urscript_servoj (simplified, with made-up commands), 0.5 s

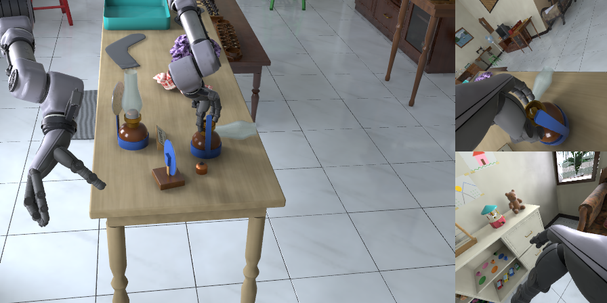R joints -6 -1 95 154 40 -75, 521 -188 266, 70 36 -62, 32 -93 -17, 96, tips 15 -12 123, 26 105 124, 5 106 125, -16 106 122, -40 102 103. L joints -33 1 93 152 85 -44, 63 269 97, 0 0 -100, 61 -79 0, 55, tips 14 -11 124, 24 -81 126, 5 -81 125, -11 -40 65, -27 -38 59. Torso joints 760. Base. Camera 1334 -275 889, -76 37 -54, 40 91 6
right: servoj([-0.1051, -0.0129, 1.6544, 2.6878, 0.6989, -1.3062])
right: rq_move(0)
right: set_thumb([0.015, -0.012, 0.123])
right: set_index([0.026, 0.105, 0.124])
right: set_middle([0.005, 0.106, 0.125])
right: set_ring([-0.016, 0.106, 0.122])
right: set_little([-0.040, 0.102, 0.103])
left: servoj([-0.5794, 0.0227, 1.6286, 2.6616, 1.4912, -0.7611])
left: rq_move(109)
left: set_thumb([0.014, -0.011, 0.124])
left: set_index([0.024, -0.081, 0.126])
left: set_middle([0.005, -0.081, 0.125])
left: set_ring([-0.011, -0.040, 0.065])
left: set_little([-0.027, -0.038, 0.059])
set_torso([0.760])
set_base([0.000, 0.000, 0.0000])

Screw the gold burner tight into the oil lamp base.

left: rq_move(174)
left: set_thumb([0.015, -0.024, 0.124])
left: set_index([0.022, -0.070, 0.126])
left: set_middle([0.005, -0.069, 0.125])
left: set_little([-0.027, -0.038, 0.060])
